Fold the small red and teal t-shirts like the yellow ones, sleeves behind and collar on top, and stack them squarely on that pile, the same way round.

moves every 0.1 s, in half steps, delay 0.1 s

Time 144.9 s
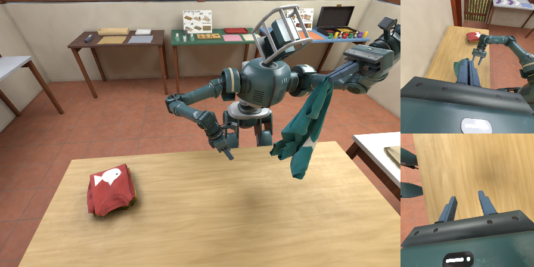C545 R535663383556583493513483402050e467641447 L596566377415549480487518598003e670596429

R503454492507498478500
R504454491507498478500
R504456491507496478500
R507456490507496478500
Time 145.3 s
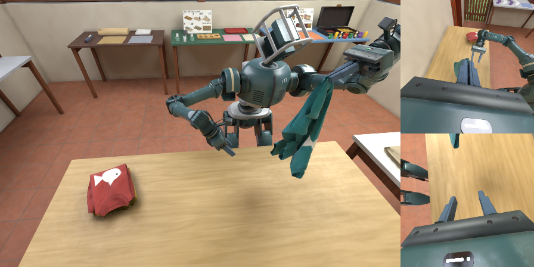C545 R536653381569573498512486402050e468641444 L596566377415549480487518598003e670596429

R507456490507496478500
R508454488505496477500
R508454488505498477500
R508456488507498478500
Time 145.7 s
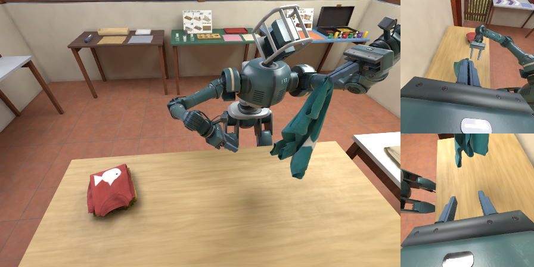C545 R537643378580560504513489401050e471642440 L596566377415549480487518598003e670596429

R508456488507496478500
R510454488507498478500e513496480
R513454487507500478500
R518456488506500480500
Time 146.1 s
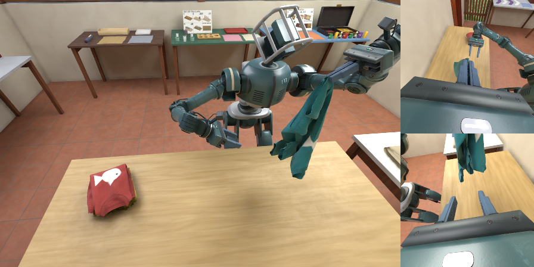C545 R539633376589546508513492401050e474642435 L596566377415549480487518598003e670596428

R520456487506498480500
R524456489506498480500
R527454489507500478500
R529454488507500478500
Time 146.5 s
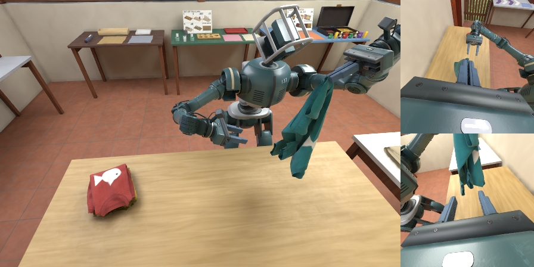C545 R543624373594533511513495401050e477642431 L596566377415549480487518598003e670596428

R533454486506498480500
R535456487506498480500
R536456485507500478500
R538454486507500478500
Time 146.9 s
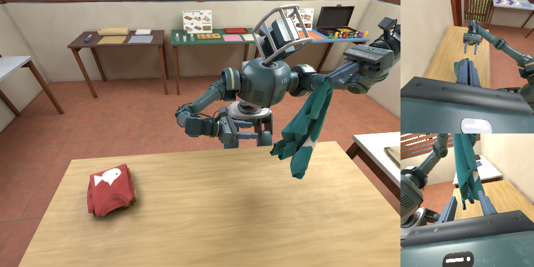C545 R551613370598515513513498401050e484643425 L596566377415549480487518598003e670596428

R535458487505500482500
R522474493503500488500
hold
R500500500
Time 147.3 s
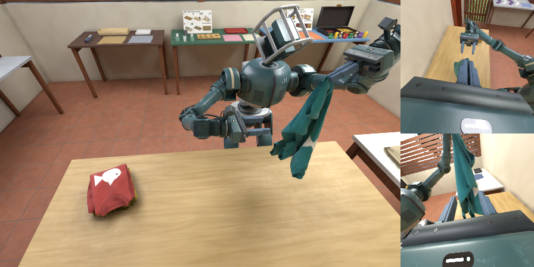C545 R557606368599504513513500401050e487643422 L596566377415549480487518598003e670596428

hold
R503498499
R515488495
R529476493500500500497
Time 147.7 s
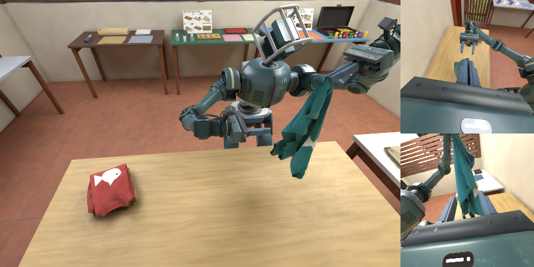C545 R558605367599503513513500401050e488643421 L596566377415549480487518598003e670596428

R534470491
R534468491
R534468491
R535470490500500500496
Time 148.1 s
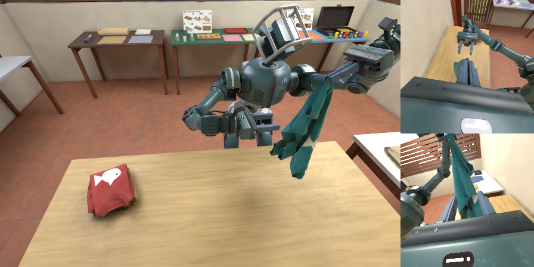C545 R565599365599503513513500401047e493639416 L596566377415549480487518598003e670596428

R535470490
R534468491
R534468491
R533472490
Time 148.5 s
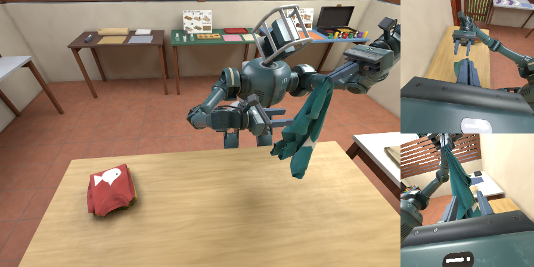C545 R572593364599503513513500401043e498635413 L596566377415549480487518598003e670596428

R520484494
R506494499
hold
hold
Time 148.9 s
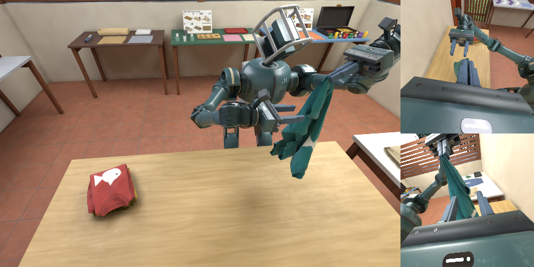C545 R577589362599503513513500401043e502632411 L596566377415549480487518598003e670596428

R518500502
R538500504
R546500504
R540500505
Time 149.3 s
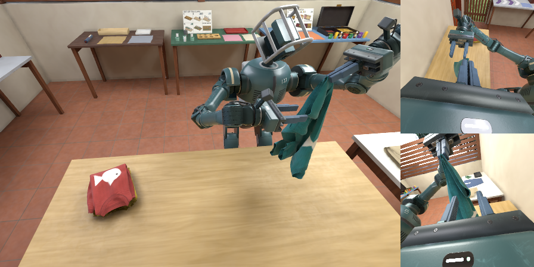C545 R582589363599503513513500401043e504632410 L596566377415549480487518598003e670596428

R534498503
R529498503
R522500503
R512500503
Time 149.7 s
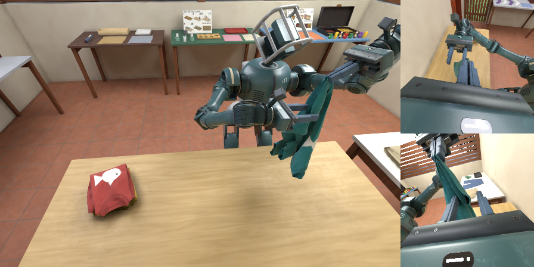C545 R589588363599503513513500401043e507632409 L596566377415549480487518598003e670596428

R504500501
hold
R500500500500500500490
hold
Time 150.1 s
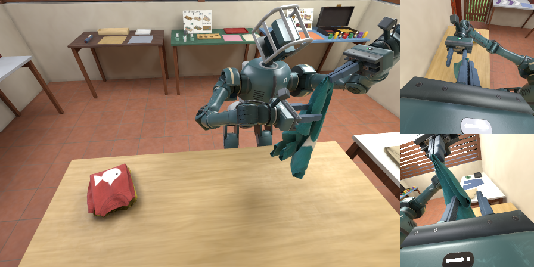C545 R590589364599503513513500401043e508632409 L596566377415549480487518598003e670596428

hold
R500500500
R500500500500500500492
hold
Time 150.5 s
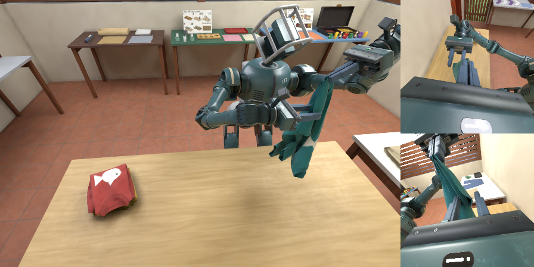C545 R590588364599503513513500401029e507632409 L596566377415549480487518598003e670596428

R501500503500500500492
hold
R499500502
R499500502500500500491
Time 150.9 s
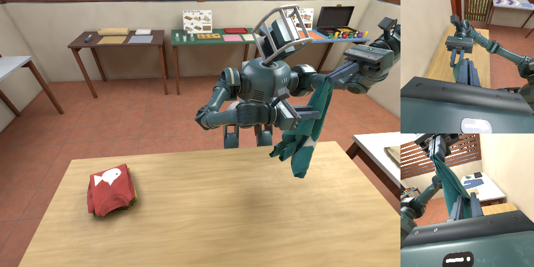C545 R590588364599503513513500401017e507632409 L596566377415549480487518598003e670596428

hold
R499500502
R499500502500500500503
hold
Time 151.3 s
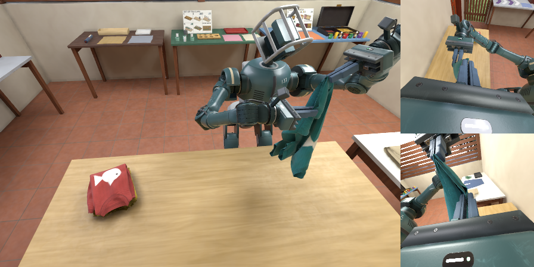C545 R590588364599503513513500401006e507633409 L596566377415549480487518598003e670596428

hold
R500500500500500500495
hold
hold
